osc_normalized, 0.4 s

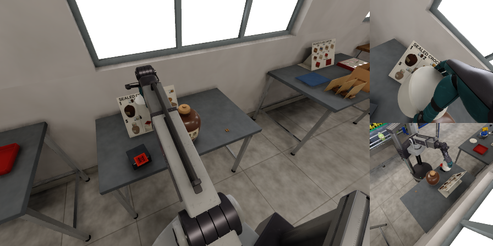R 701 -194 359, -4 2 -100, 94 -33 -4, 93, tips 16 -19 118, 21 111 114, 4 112 119, -12 109 116, -28 104 97. Base. Head -42 45. Camera 15 116 885, 53 -47 -71, -67 -74 0

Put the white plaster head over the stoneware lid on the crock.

[-0.323, -0.453, 0.199, -0.008, 0.000, -0.148, -1.00, 0.000, 0.000, 0.000, 0.000, 0.000, 0.000, 0.000, 0.000, 0.000, 0.000, 0.000, 0.000, 0.000, 0.000, 0.000, 0.000, 0.000, 0.000, 0.000, 0.000]
